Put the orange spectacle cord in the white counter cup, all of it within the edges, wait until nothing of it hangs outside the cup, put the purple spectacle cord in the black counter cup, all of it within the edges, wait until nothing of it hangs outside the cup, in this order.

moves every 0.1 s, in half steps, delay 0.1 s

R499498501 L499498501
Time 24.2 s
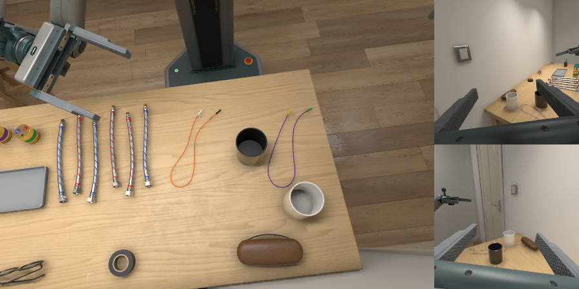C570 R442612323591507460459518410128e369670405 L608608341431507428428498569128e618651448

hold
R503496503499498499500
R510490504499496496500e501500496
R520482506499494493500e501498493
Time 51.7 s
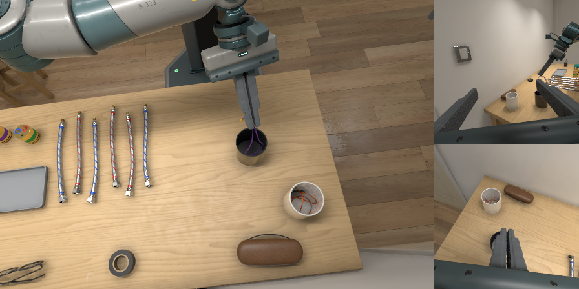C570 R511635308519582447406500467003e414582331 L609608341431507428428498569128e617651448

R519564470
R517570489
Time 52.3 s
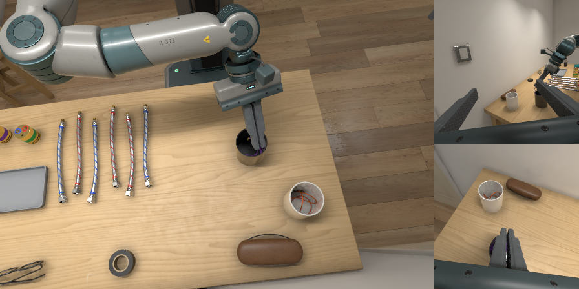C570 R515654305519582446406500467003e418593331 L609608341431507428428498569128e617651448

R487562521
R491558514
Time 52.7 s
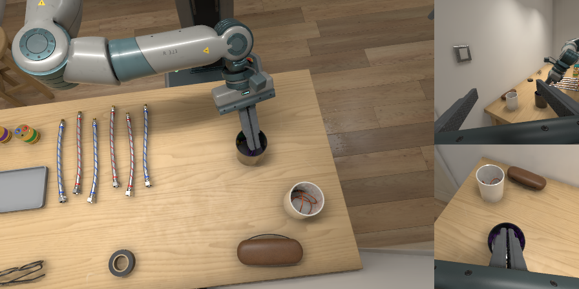C570 R513665308519582446406500467003e416601333 L608608341431507428428498569128e617651448

R499522501
hold
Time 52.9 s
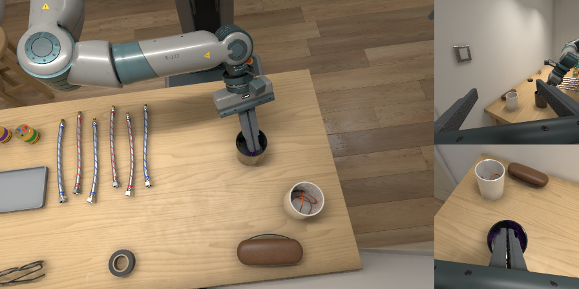C570 R513669308519582446406500467003e417603333 L609608341431507428428498569128e617651448

hold
hold
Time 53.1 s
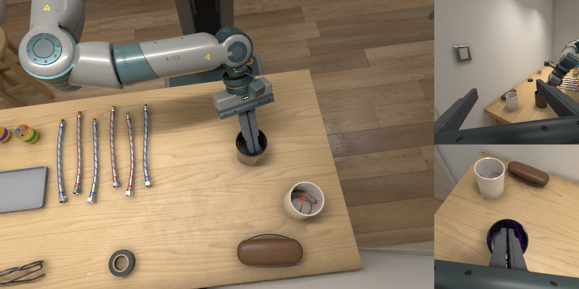C570 R513670308519582446406500467003e417604333 L608608341431507428428498569128e617651448

R497498503500502500511
hold
hold
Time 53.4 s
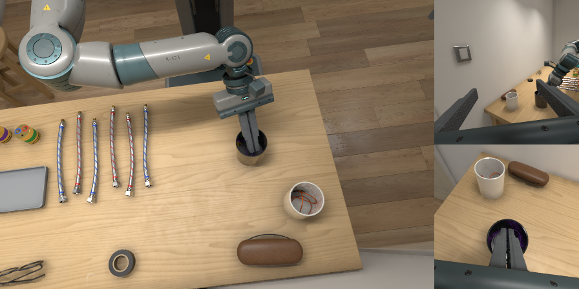C570 R513670308519582446406500467005e417604333 L608608341431507428428498569128e617651448

hold
R499494501
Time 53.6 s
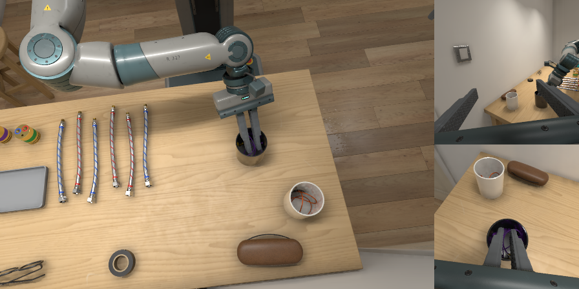C570 R513670308519582446405500468014e417604333 L608608341431507428428498569128e617651448

R497480503
R497462506
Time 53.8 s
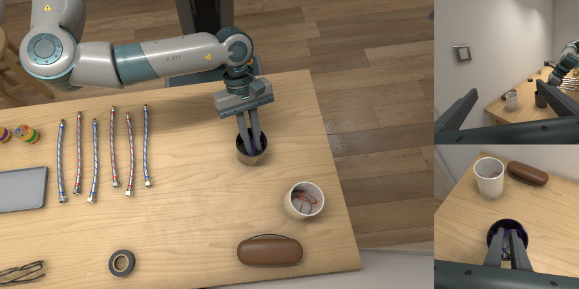C570 R513669308519582446405500468014e417604333 L608608341431507428428498569128e617651448

R496442507
R494428511500500500528
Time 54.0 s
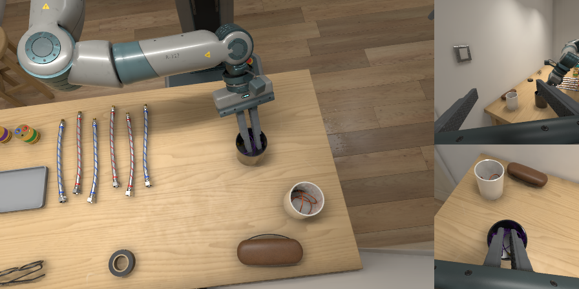C570 R513667308519582446405500468014e417603333 L608608341431507428428498569128e617651448

R490414524
R486410539500500500536
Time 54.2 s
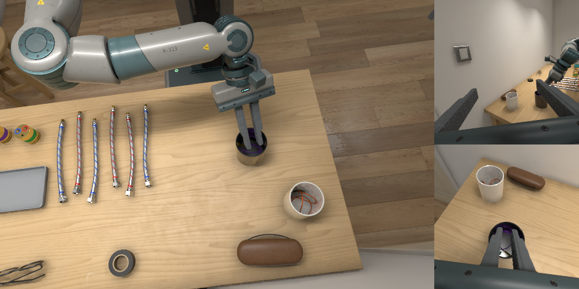C570 R513661309519582446405500468035e416599332 L608608341431507428428498569128e617651448

R480414556
R474426568499500501529
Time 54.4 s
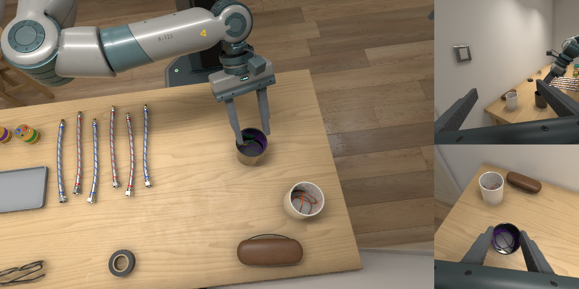C570 R512653312519582446405500467070e416594332 L608608341431507428428498569128e617651448

R474442570
R477452565500500500529
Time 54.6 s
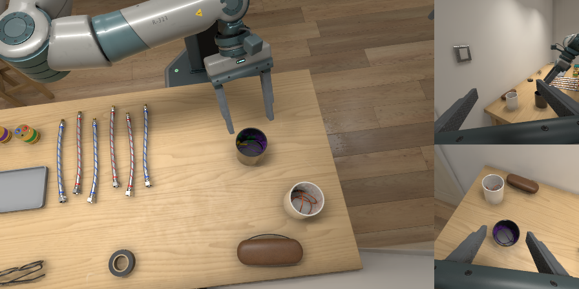C570 R510646318519582446405500467099e415590331 L608608341431507428428498569128e617651448

R480464554
R483472542
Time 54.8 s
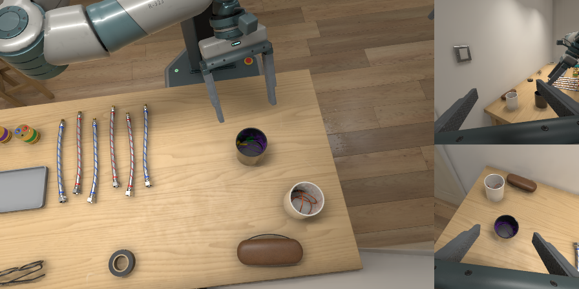C570 R507641325519582445406500467128e415587331 L608608341431507428428498569128e617651448

R488482525
R494492514
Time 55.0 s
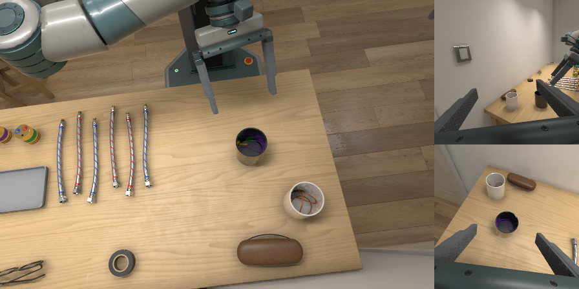C570 R506639328519582446405500467128e415586331 L608608341431507428428498569128e617651448

hold
hold
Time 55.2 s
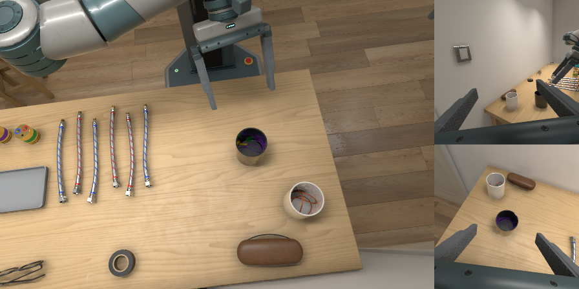C570 R506638329519582446405500467128e416586331 L608608341431507428428498569128e617651448

hold
hold
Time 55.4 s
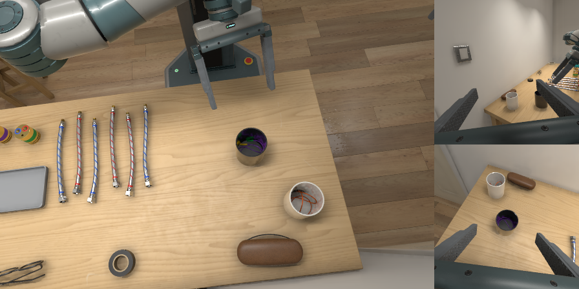C570 R506638329519582446405500467128e416586331 L609608341431507428428498569128e617651448

hold
hold
